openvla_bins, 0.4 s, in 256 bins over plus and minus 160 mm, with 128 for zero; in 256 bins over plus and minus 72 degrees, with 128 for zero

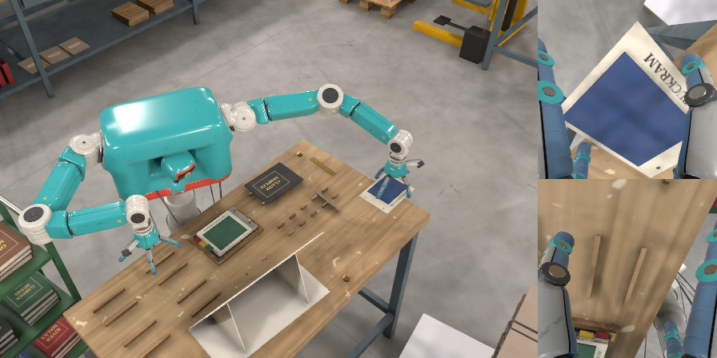R -381 245 1760, 4 72 69, -27 -66 70, 126, tips 0 -73 123, 95 0 110, 0 72 124, -96 0 109. L 465 25 2042, 4 72 70, 70 48 -53, 126, tips 0 72 124, 92 0 112, 0 -72 124, -93 0 111. Base. Camera 1494, -4 -71 -71

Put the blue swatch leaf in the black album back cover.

128 128 128 128 128 128 255 128 128 128 128 128 128 128 128 128 128 128 128 128 133 133 128 128 128 255 128 128 128 128 128 128 128 128 128 128 128 128 128 128 128
